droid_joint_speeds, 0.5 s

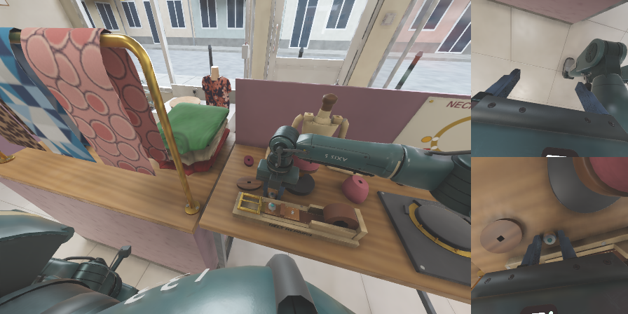R joints 86 16 -95 92 -94 84 -99, 445 -15 794, 0 -1 -100, -10 -100 1, 34. L joints 70 88 -148 134 18 -46 78, 105 340 607, -1 0 -100, -1 -100 0, 110. Torso joints 285. Base. Camera 111 22 1222, 73 19 -65, 26 -97 0

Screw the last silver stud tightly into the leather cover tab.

[0.00, 0.00, 0.00, 0.00, 0.00, 0.00, 0.00, 1.00, 0.00, 0.00, 0.00, 0.00, 0.00, 0.00, 0.00, 0.00, 0.000, 0.000, 0.000, 0.000]
